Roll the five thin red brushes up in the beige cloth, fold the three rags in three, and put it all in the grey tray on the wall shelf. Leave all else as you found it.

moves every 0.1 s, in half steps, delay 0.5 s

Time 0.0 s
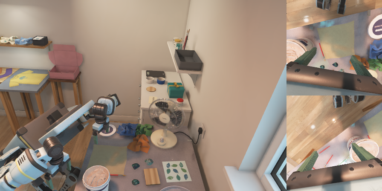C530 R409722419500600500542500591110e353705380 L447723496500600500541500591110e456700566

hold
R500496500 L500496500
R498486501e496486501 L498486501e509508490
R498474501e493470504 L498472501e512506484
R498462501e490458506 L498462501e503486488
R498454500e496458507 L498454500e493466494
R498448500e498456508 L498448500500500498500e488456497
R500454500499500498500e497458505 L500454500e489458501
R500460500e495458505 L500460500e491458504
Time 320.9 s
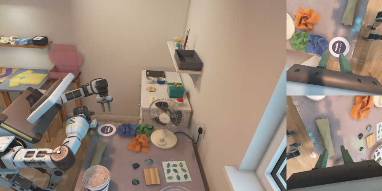C530 R434734505534594499594466497040e412699430 L444726570517598486402517503032e395716627

B519519500
B525525500
B529529500
B532533499
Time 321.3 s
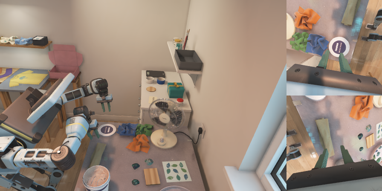C530 R435733506534594499594466497040e413699431 L444725571517598486402518503032e396716628

B534534499
B535535500
B534535500
B532533500
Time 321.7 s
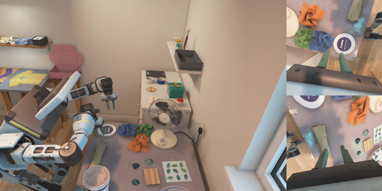C530 R445734515534594499594466497040e423699441 L455726581517598486402517503032e406716637

B529530500
B525525500
B520520500
B515515500
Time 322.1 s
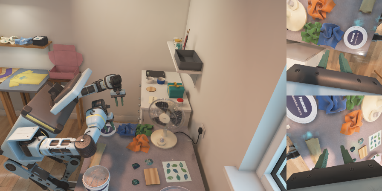C530 R461734530534594499594466497040e439699455 L470726595517598486402517503032e421716652

B509509500
hold
hold
hold
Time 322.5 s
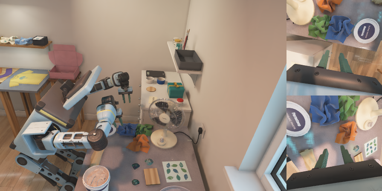C530 R472734541534594499594466497040e450699466 L482726606517598485402517503032e433716663

hold
hold
R505504464498490510492e489486460 L501514469503496505500e514488485
R508506426497480520500e483490426 L503528439508494510500e528476470
